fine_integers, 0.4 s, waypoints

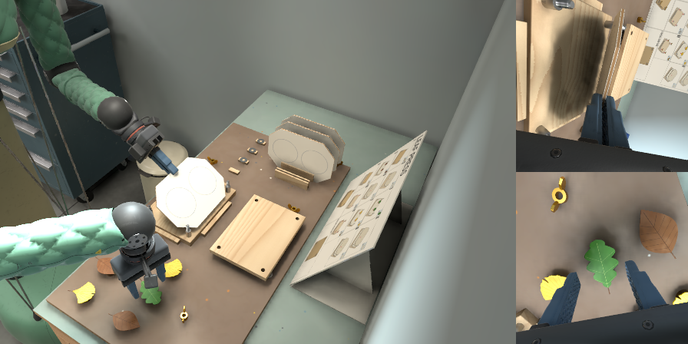R 737 -122 63, -1 0 -100, -32 -95 0, 56. L 597 146 128, 82 1 -58, 58 0 82, 3. Base. Camera 1178 -439 888, -35 64 -69, 86 51 3
73711,-12240,6325,-31006,5038,83,5624,59698,14612,12811,16432,16516,8561,291,0,0,0

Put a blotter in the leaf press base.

73717,-12251,6314,-31000,5037,78,5624,59693,14760,11992,16351,16547,8619,4,-1,3,2
